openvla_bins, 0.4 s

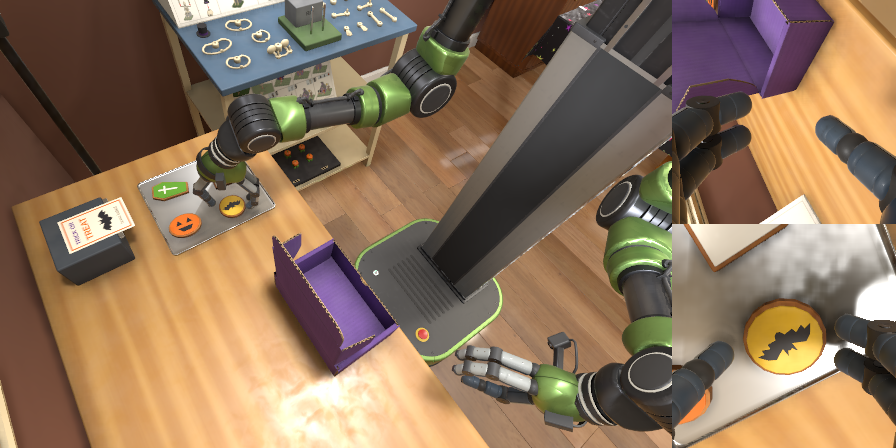R -229 -52 789, -10 50 86, 99 -5 15, 63, tips 0 -41 146, 12 40 147, -12 39 146. L 200 224 546, -83 -2 56, 39 69 61, 40, tips 0 29 146, 12 -28 147, -12 -28 147. Base. Camera 1486, 11 -50 -86

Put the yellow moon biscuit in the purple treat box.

127 130 132 128 128 128 128 128 128 128 128 128 128 128 128 128 128 128 128 128 128 128 81 128 128 128 128 128 128 128 128 128 128 128 128
